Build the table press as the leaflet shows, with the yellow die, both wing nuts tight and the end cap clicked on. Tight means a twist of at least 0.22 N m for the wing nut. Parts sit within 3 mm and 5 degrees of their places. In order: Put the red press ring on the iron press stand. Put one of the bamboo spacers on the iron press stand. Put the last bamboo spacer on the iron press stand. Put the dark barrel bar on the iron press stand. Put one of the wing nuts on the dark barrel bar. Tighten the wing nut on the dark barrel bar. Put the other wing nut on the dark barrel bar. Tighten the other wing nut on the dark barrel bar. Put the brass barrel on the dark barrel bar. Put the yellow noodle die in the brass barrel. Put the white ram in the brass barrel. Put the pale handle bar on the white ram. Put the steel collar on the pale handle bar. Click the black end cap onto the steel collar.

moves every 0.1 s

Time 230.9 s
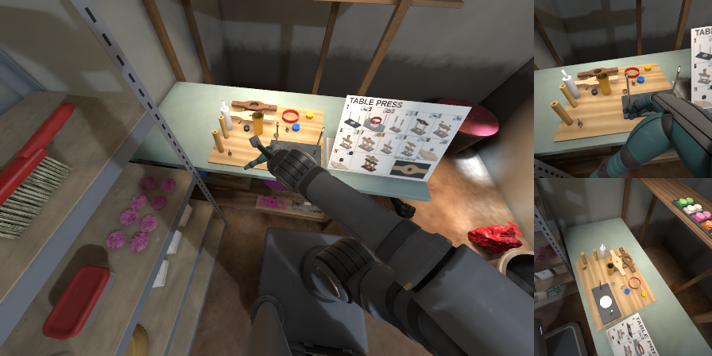C559 R492605330431568526554525580081t513490603i518589604m503590605e556551234

R501500501
B501503500
B505512499
B510524498
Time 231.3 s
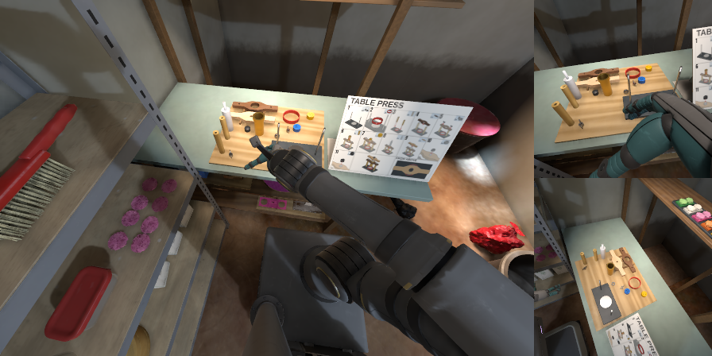C559 R491605331431567526554525580081t513490603i518589604m503590605e555551234

B515535496
B519544495
B522551495
B524556495
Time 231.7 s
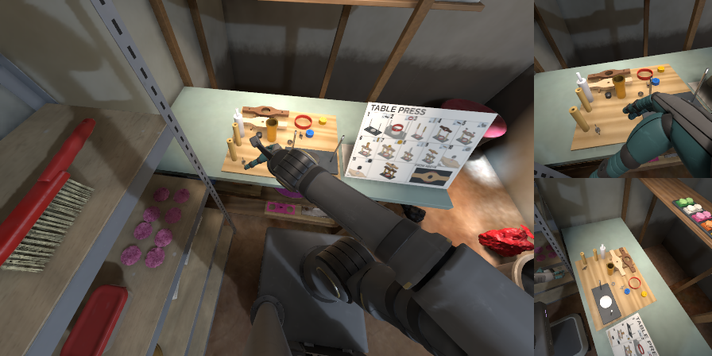C559 R489603335431568526554525580081t513490603i518589604m503590605e556549236

B525559494
B525558494
B524555495
B521549495
